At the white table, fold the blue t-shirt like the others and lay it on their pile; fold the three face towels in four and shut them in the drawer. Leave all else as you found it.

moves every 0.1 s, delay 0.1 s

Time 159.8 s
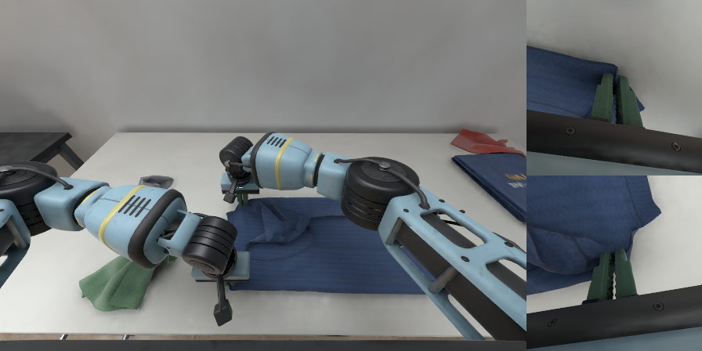C546 R484630339500600501400500499005e548561297 L479629280500600500400500499006e405559292 E500546

hold
R502504500 L501503500500500500490
hold
hold
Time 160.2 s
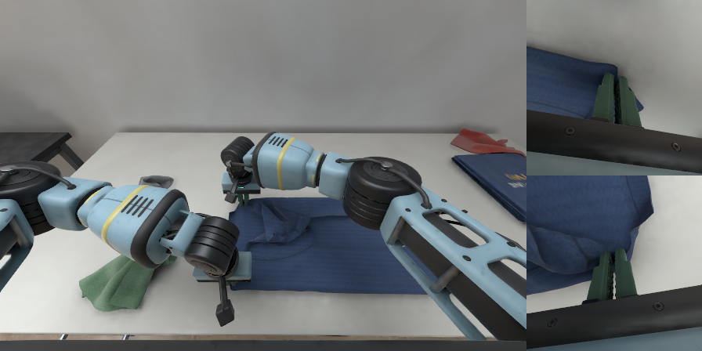C546 R485630339500600501400500499005e548561297 L480629280500600500400500499004e405559292 E500546

hold
R504497500499501501500 L502497500500500501500
R506491500 L504491500500500502500
R506486501500500502495 L506486500500500503500e511488506
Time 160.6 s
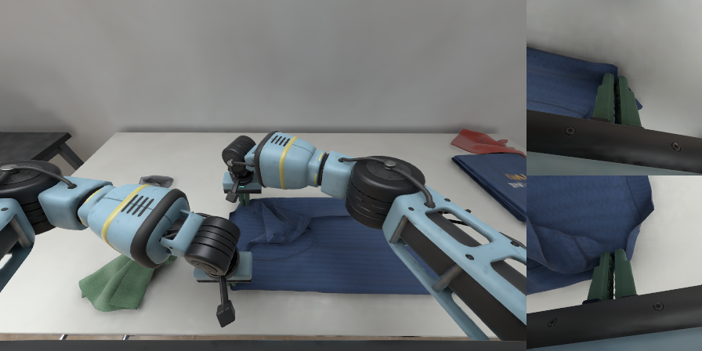C546 R486628339499600500400499500004e549560297 L480628279499600500400499499004e406559292 E500546

R504484500500500503500 L505484500
R505483500500500503500 L505484500500500502500
R505485500500500502500 L505484499499500503500
R505483500500500504500 L505481500500500505500
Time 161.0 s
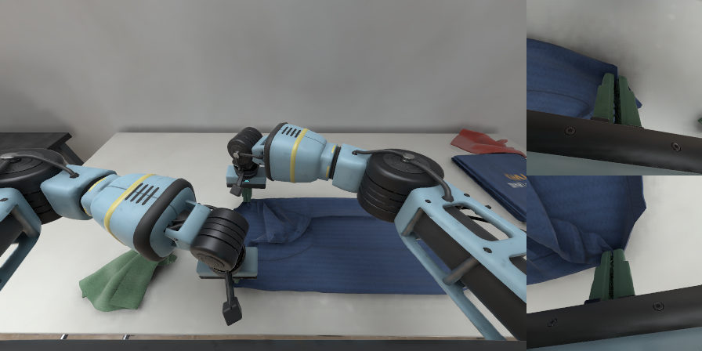C546 R488622339495600500400495499002e555558299 L483622279496600500400496499004e410555294 E500546

R505481499500500506500 L505479500500500506500
R506479500500500507500 L506477499500500507500
R506479500500500507500 L506477499500500508500
R505480500499500507500 L505477500500500508500
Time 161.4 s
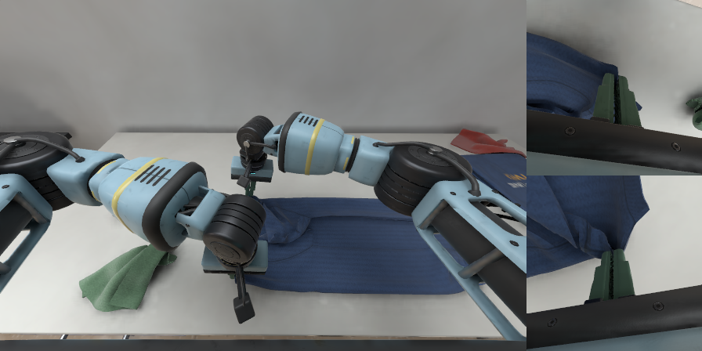C546 R490613339486599500401486499002e564554300 L485611279486599500401486499004e419547297 E500546

R505480500499500507500 L505478500499500507500e517481504
R505480501500500507500 L505477500499500507500
R505479500500500507500 L505476499500500507500
R503478500500500507500 L503475499500500507500
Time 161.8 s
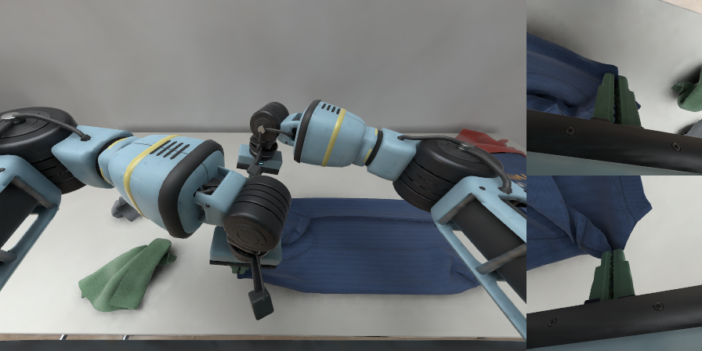C546 R492605339477597500403477499002e570552300 L487602279477597500403477499004e425541298 E500546

R501477500500500506500 L500474500500500506500e512474498
R500476500500500506500 L499473500500500506500e510465496
R500475500500500506500e506497500 L500473500500500506500e512462494
R501476500500500506500e509491499 L500473500500500506500e512465492
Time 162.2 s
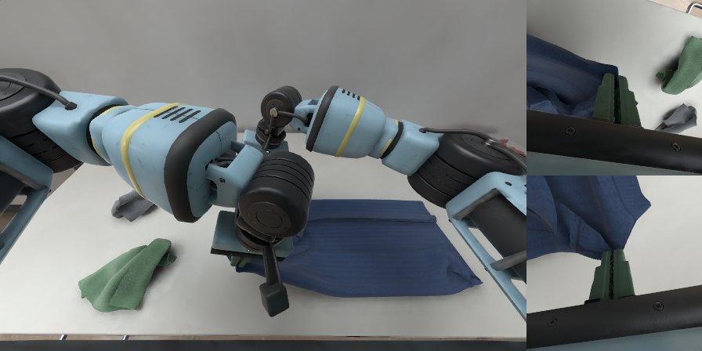C546 R493594339468595500405468499002e575550299 L487591279468595500405468500004e430529297 E500546

R500476500500500506500 L500472500500500506500e509470492
R500476500500500506500 L500473499500500506500e510472491
R500477500500500506500 L500474500500500506500e510470489
R500485500 L500484500e507480492
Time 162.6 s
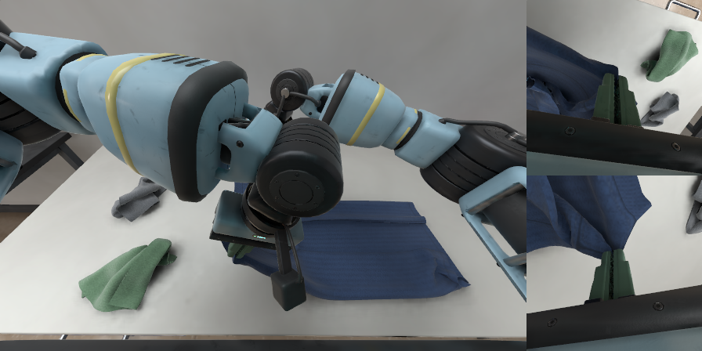C546 R493584339460591500409460500002e579547299 L487579279460592500408460499004e435516294 E500546

hold
hold
hold
R500500500
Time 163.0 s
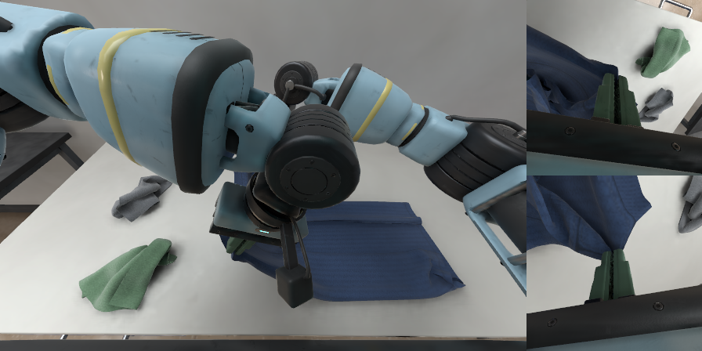C546 R493582339458591500409458499002e580546299 L487577279458591500409458499004e436511292 E500546

hold
hold
R500500500
hold
L500499500
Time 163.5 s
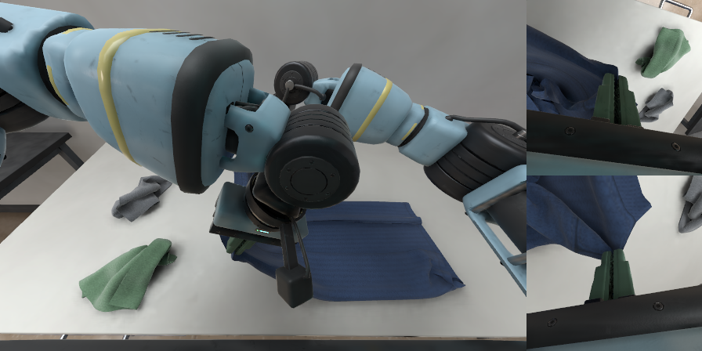C546 R493582339458591500409458500002e580546299 L487577279458591500409458499004e436511292 E500546

hold
hold
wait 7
B500499500
B500496500
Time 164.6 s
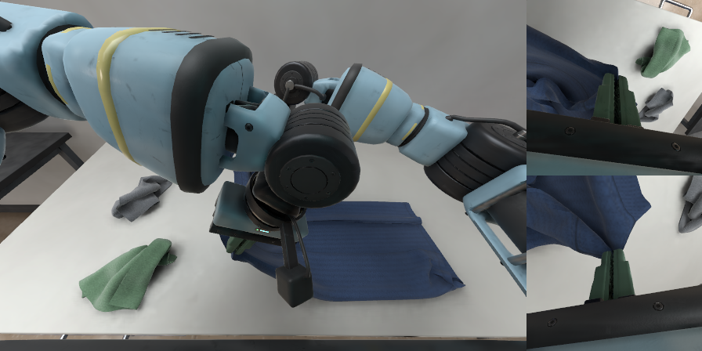C546 R493582339458591500409458500002e580546299 L487577279458591500409458499004e436511292 E500546

B500493500
B500489500
B500486500
B499482500
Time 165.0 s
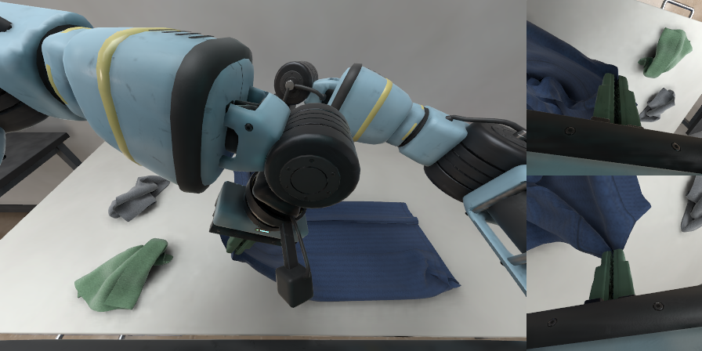C546 R493582339458591500409458500002e579546299 L487577279458591500409458499004e435511292 E500546

B499478500
B499475500
B500473499
B500470499
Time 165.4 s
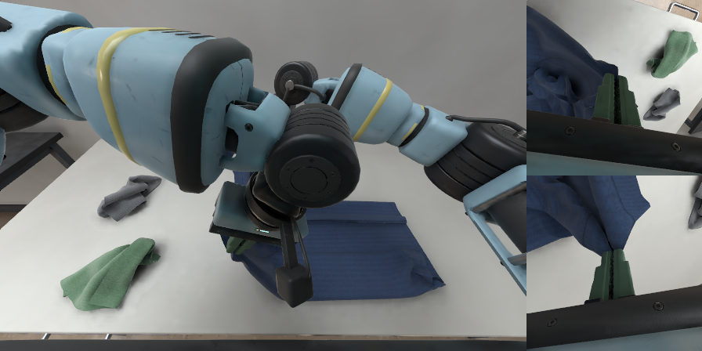C546 R493582339458591500409458500002e578546299 L487577279458591500409458499004e435511292 E500546

B499468500
B499466500
B499464500
B499463499
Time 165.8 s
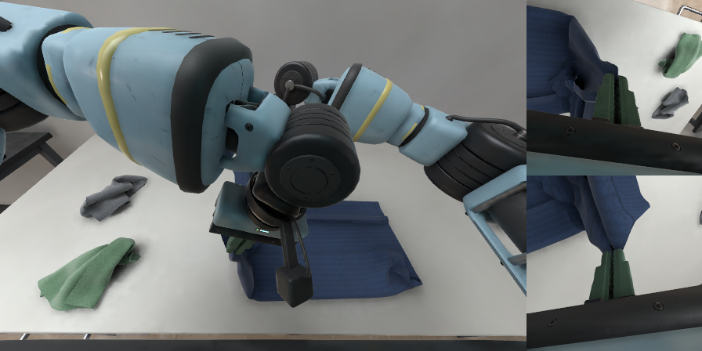C546 R493582339458591500409458500002e578546299 L487577280458591500409458499004e434511292 E500546

B499462499
B499461500
B500460500
B500461500
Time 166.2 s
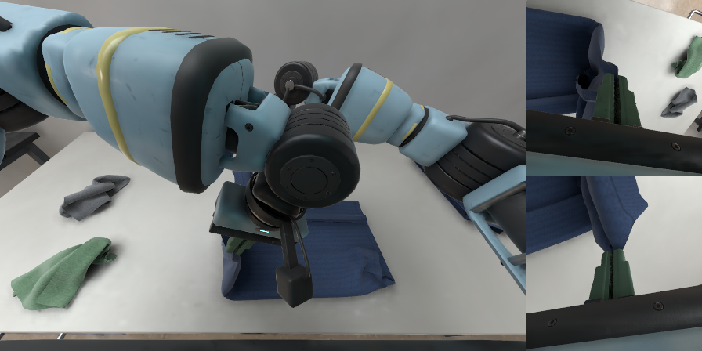C546 R493582339458591500409458500002e578546299 L487577279458591500409458499004e434511292 E500546

B499462499
B499462500
B499463500
B499465500
